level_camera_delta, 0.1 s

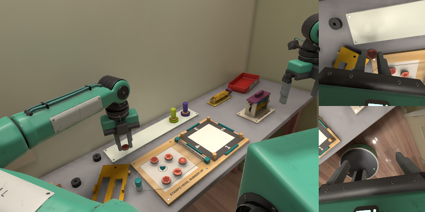R 426 341 584, 0 100 0, 97 0 24, 110. L -150 453 526, -1 100 0, 94 0 34, 25. Camera 518, -4 51 86, 100 7 0

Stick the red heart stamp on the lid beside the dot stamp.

R500500500500500500500 L536500478500520500498
